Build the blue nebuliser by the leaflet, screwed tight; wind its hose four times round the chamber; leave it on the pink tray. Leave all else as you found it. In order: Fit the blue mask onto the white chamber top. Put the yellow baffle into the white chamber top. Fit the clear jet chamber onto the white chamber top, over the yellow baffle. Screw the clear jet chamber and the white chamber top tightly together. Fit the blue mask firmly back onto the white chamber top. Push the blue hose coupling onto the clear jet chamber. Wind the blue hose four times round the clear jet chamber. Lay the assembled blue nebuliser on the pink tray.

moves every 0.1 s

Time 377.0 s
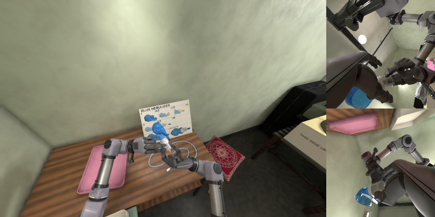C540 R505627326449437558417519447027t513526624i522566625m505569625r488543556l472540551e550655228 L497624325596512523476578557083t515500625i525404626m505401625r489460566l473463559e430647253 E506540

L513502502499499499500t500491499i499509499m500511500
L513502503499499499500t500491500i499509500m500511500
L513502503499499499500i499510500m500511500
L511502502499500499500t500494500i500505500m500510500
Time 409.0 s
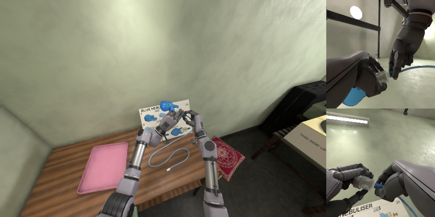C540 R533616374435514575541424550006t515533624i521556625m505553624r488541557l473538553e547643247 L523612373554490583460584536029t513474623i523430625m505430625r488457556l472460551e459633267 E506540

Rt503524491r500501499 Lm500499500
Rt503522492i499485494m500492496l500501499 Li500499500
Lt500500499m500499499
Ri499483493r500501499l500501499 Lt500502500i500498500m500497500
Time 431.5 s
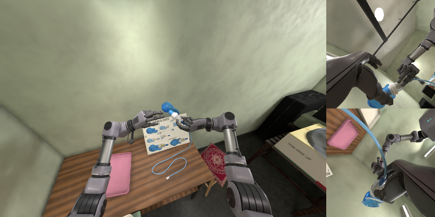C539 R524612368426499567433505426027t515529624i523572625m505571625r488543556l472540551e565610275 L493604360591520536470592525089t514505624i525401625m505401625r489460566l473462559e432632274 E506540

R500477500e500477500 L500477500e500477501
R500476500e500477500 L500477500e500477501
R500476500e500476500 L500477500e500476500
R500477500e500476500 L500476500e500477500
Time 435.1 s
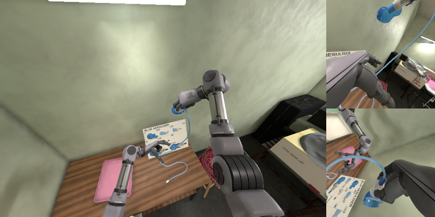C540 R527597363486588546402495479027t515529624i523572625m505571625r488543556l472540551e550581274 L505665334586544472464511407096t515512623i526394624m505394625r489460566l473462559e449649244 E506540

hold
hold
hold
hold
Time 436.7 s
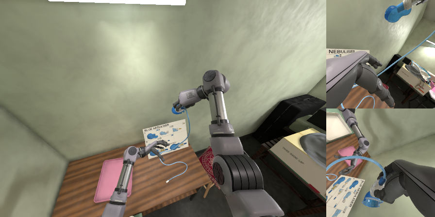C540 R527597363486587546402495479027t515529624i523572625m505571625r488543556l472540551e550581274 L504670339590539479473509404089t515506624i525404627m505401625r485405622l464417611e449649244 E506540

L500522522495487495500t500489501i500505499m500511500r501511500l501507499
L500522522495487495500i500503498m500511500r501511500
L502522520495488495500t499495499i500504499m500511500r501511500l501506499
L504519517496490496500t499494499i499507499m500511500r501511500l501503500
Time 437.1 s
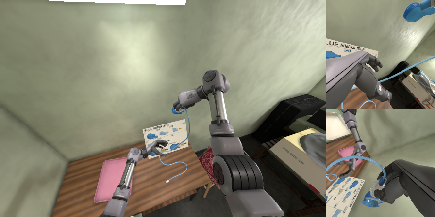C540 R527597363486587546402495479027t515529624i523572625m505571625r488543556l472540551e550581274 L505678348595531491490503401068t515495625i524410626m505415625r486419622l466425609e450646248 E506540

L507516513497492497500t500491500i499510500m500511500r501506500l501503500
L511512508498494499500t500490500i499510500m500511500r500505500
L514509504t500490500i499511500m500505500r500504500
L516507501t500494500i500503500m500501500
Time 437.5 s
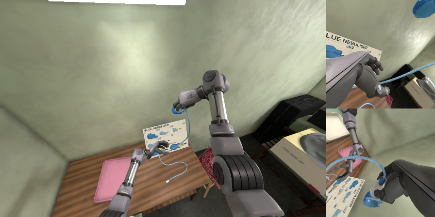C540 R527597363486588546402495479027t515529624i523572625m505571625r488543556l472540551e550581274 L510683351596529497496501400044t515484625i523423625m505426625r487426622l466427609e453644251 E506540

L517505500t501487498i499507499m500505499
L518505500t500499500i500502500m500502500
L515505500t500498500i500504500
L509502500t499502500i500501500m500498500l500499500
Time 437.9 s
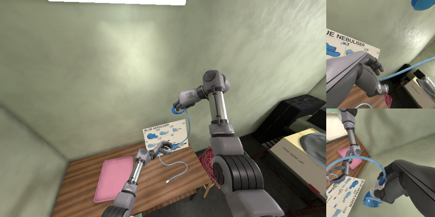C540 R527597363486587546402495479027t515529624i523572625m505571625r488543556l472540551e550581274 L516685351596529497496501400037t515479624i523427625m505428625r487427622l466427609e457641254 E506540

Lm500499500l500500499
Ll500501500
Ll500501500
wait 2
L501501500t500499500i500501500m500502500r500503500l501502500
L503501500t500496500i500504500m500505500r500505500l501505500
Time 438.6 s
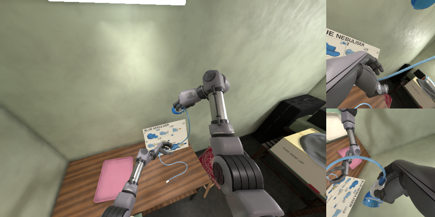C540 R527597363486587546402495479027t515529624i523572625m505571625r488543556l472540551e550581274 L517685351596529497497501400037t515479624i523428625m505428625r487428622l467428609e457641254 E506540

Lm500505500r500505500l501505500
Lt500496500i500504500m500505500r500505500l501505500
Lt500497500i500504500m500505500r500505500l501505500
Lt500497500m500505500r500505500l501505500
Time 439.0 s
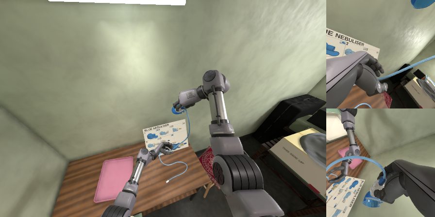C540 R527597363486587546402495479027t515529624i523572625m505571625r488543556l472540551e550581274 L517685351596529497497501400026t515474624i522433625m505434625r488435622l468434609e458641254 E506540

Lt500497500i500504500m500505500r500505500l501505500
Lt500497500i500504500m500505500r500505500l501505500
Lt500497500i500504500m500505500r500506500l501505500
Lt500496500i500504500m500505500r501506500l501505500
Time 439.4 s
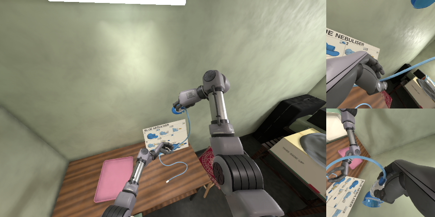C540 R527597363486587546402495479027t515529624i523572625m505571625r488543556l472540551e550581274 L517685351596529497497501400017t515471624i522437625m505441625r488441622l469441609e458641254 E506540

Lt500496500i500504500m500505500r501506500l501505500
Lt500496500i500504500m500505500r501506500l501505500
Lt500496500i500504500m500505500r501506500l501505500
Lt500496500i500504500m500505500r501506499l501505500
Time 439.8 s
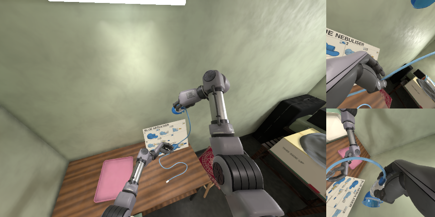C540 R527597363486587546402495479027t515529624i523572625m505571625r488543556l472540551e550581274 L517685351596529497497501400007t515467624i521442625m505447626r489448622l471447609e458641254 E506540

Lt500496500i500504500m500506500l501505500
Lt500495500i500504500m500506499
Lt500493500i500505500m500505499r500501500
Lt500492500i500505500
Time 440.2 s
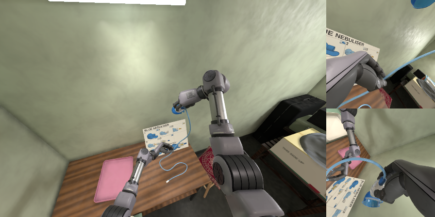C540 R527597363486587546402495479027t515529624i523572625m505571625r488543556l472540551e550581274 L517685351596529497496501400003t515466625i521446626m505450627r489453621l472452610e458641254 E506540

Rt505541480 Lt500497499i499506499
Lt501491498i500503499
Lt501485496i500506498m500507497
Lt502479494i499508497m500507496
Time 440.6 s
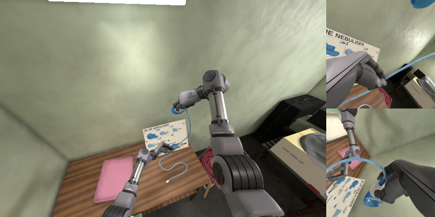C540 R527597363486587546402495479027t514529624i523571625m505571625r488543556l472540551e550581274 L517685351596529497496501400002t515465626i521448626m505450627r489453621l472452609e458641254 E506540

Lt502478492i499510496m500508495
hold
hold
Lt502479493m500509496
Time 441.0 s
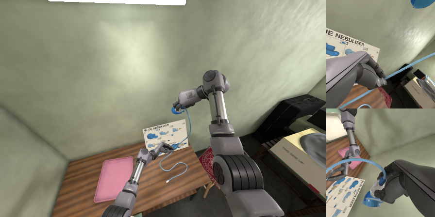C540 R527597363486587546402495479027t514529624i523571625m505571625r488543556l472540551e550581274 L517685351596529497496501400001t515464626i521448626m505449627r489453621l472452609e458641254 E506540

hold
Rt508541480
hold
hold
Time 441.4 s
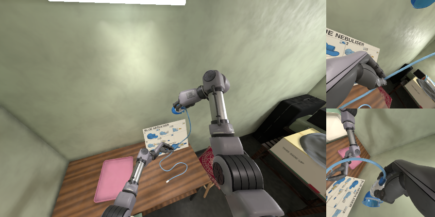C540 R527597363486587546402495479027t516529624i523572625m505571625r488543556l472540551e550581274 L517685351596529497496501400001t515464626i521448626m505449627r489453621l472452609e458641254 E506540

hold
R512501502500505502500 L496500504500502503500
R525503503500509505500 L491500508500504506500
R537507502500512506500 L490501508500506508500
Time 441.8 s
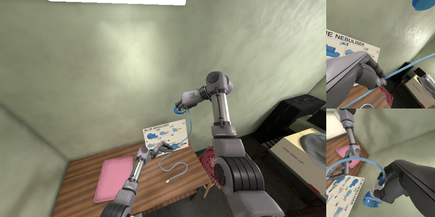C540 R532597364486587547401492485027t516529624i523572625m505571625r488543556l472540551e553585274 L516685352594533495494501400001t515464626i521448626m505449627r489453621l472452609e457639257 E506540

R540510499499513506500 L493504504499507509500
R542514496498513505500 L496506499499506508500
R543516494497513504500 L498506497499506508500
R541518490496512503500 L499507495499506507500
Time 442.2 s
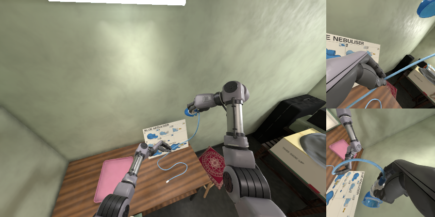C540 R549602362489587547401485504027t516529624i523572625m505571625r488543556l472540551e562597271 L513688352589543486485498401001t515464626i521448626m505449627r489453621l472452609e456634261 E506540

R541519487495512503500t504541480m500478491 L500507494500506507500
R540520485495511503500 L501508493500506506500
R539521483494511503500 L502508491500506506500
R537521481494511502500 L502506492500505506500
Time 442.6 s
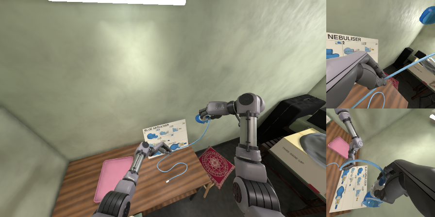C540 R565610356492590543404482521027t514529624i523571625m505571625r488543556l472540551e572607266 L513691349584551479477497403001t515464626i521448626m505449627r489453621l472452609e457632263 E506540

R536521478493511502500 L501507491500505506500
R533522474493511502500 L500506491500504505500
R531522473492511503500 L498505492500504505500
R528522471492510503500 L498505491500504505500
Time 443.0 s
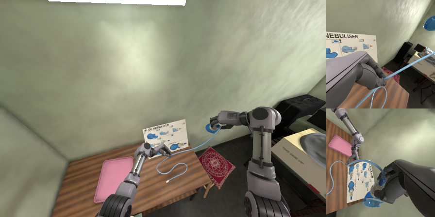C540 R579619346495594535409482537027t514529624i523571625m505571625r488543556l472540551e582618257 L513694345578557474472495404001t515464626i521448626m505449627r489453621l472452609e458635260 E506540

R527522469491510503500 L498504492501504505500
R523521467491510502500 L499503493501504505500
R520521465490510502500 L498503493501504504500
R517521463490510503500 L498503494501504504500
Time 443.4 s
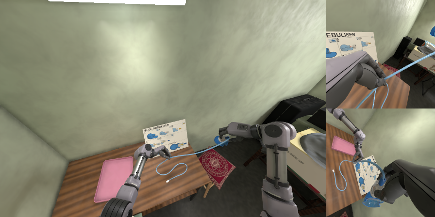C540 R589628332496597523416484552027t514529624i523571625m505571625r488543556l472540551e592627245 L512695342572562470467494406001t515464626i521448626m505449627r489453621l472452609e459637258 E506540

R515520462489509503500 L498503494501503503500
R512519460488509503500t507541480 L499503494501503502500
R508518461487508503500 L499503494502503502500
R504517463488506504500 L500502496503503502500
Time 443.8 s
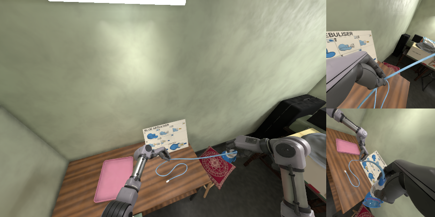C540 R594636315495600508424491565027t515529624i523571625m505571625r488543556l472540551e602632231 L511697339569565468463494407001t515464626i521448626m505449627r489453621l472452609e459638256 E506540

R501514468489504504500 L501502497503502501500
R499511472490503503500 L501501499502502500500
R498508478492503503500 L500501499
R498504487495502502500 L499501500501501500500
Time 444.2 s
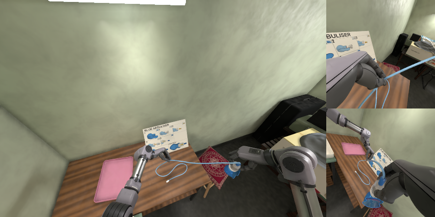C540 R593641303490599495428497570027t515529624i523572625m505571625r488543556l472540551e608633221 L511697339567567469460497408001t515464626i521448626m505449627r489453621l472452609e460639256 E506540

L500501499
hold
hold
hold
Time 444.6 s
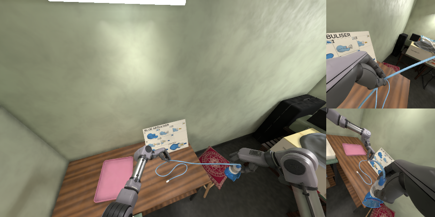C540 R593642302490599493429498570027t515529624i523572625m505571625r488543556l472540551e609633220 L511698338567567469460497408001t515464626i521448626m505449627r489453621l472452609e460639256 E506540

R497503489496500502500 L500500499501500500500
R493507477491501505500 L500500499502501500500
R488509467487501507500 L499501498502501499500
R483507466486500509500 L498500499502500499500
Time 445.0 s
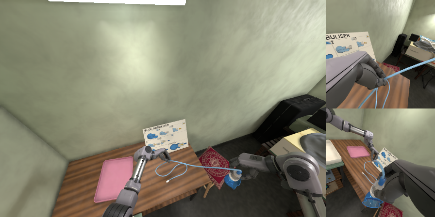C540 R590644293484597483430501571027t515529624i523572625m505571625r488543556l472540551e612633214 L511698338567567469459499409001t515464626i521448626m505449627r489453621l472452609e459639255 E506540

R476505465485499511500 L496498501502499498500
R470503465485498514500 L495497501502499498500
R465499469486496516500 L493495503502498497500
R462495474488495519500 L493493503501497496500
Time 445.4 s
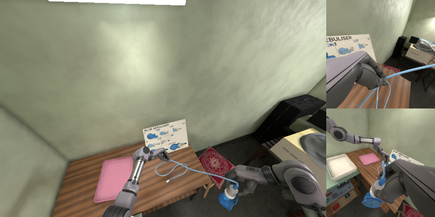C540 R578645279469588463427503568027t515529624i523572625m505571625r488543556l472540551e615633206 L510696339570566472461503408001t515464626i521448626m505449627r489453621l472452609e458641254 E506540

R459492479489494521500 L493493503499497495500
R458489484491494522500 L494493503498496494500
R458486490494495524500 L495493504497496493500
R460484495496497524500 L496493502496496493500
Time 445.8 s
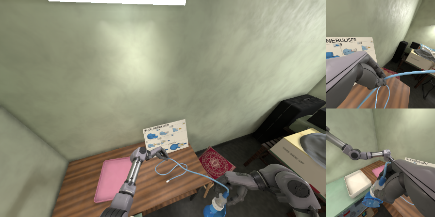C540 R560640271449570450423488563027t515529624i523571625m505571625r488543556l472540551e611637205 L507693340576560475466504406001t515464626i521448626m505449627r489453621l472452609e455643253 E506540

R461481501498498524500 L498494502495495493500
R461479506499499524500t506544477i498476492m500475490 L498495501495495493500
R464477512501501525500 L499496500494495492500
R466476518503503524500 L500496500493495492500
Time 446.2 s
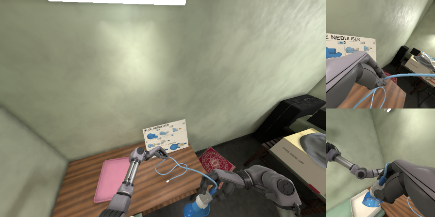C540 R544631273430549448430464562027t514529624i523571625m505571626r488543556l472540551e601644208 L507691340583550476472500404001t515464626i521448626m505449627r489453621l472452609e453644251 E506540

R469475524504505523500 L501496500493496492500
R471475529505507522500 L501496501493496492500
R475476533505508520500 L501497501493496493500
R478477536506510517500 L501498500493496494500
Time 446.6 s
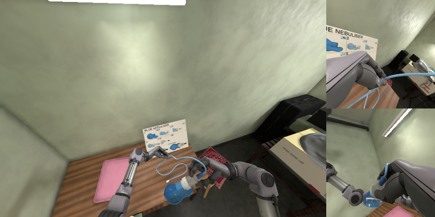C540 R532620285414527457450441564027t514529624i523571625m505572626r488543556l472540551e588650215 L507689341590538477478493403001t515464626i521448626m505449627r489453621l472452609e452644251 E506540

R481480538506511514500 L501498500493497494500
R482482541507512513500 L501498500493497494500
R484485542507513511500 L501498501494497495500
R485486543507514508500 L502498501494497495500
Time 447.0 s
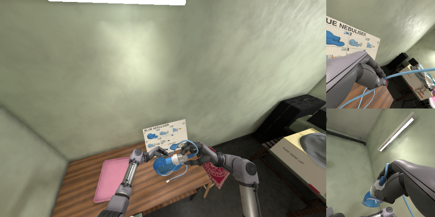C540 R524612302405514473472428563027t514529624i523571625m505572626r488543556l472540551e575651224 L508688341593528478481485403001t515464626i521448626m505449627r489453621l472452609e452644251 E506540

R486488543506515506500 L502498501494498496500
R487490544506515504500 L502497502495499496500
R489494541506515502500 L502497502495499497500
R491496537506513500500 L502498501496499497500
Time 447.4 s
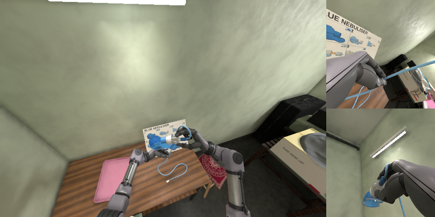C540 R519608320401509493489421561027t514529624i523571625m505572626r488543556l472540551e566648233 L509686341595521478482479404001t515464626i521448626m505449627r489453621l472452609e452644252 E506540

R493497531505512499500 L502499500497499498500
R495498525503510498500 L502499501497500499500
R498500515 L501499500498500499500
R500500506501503499500
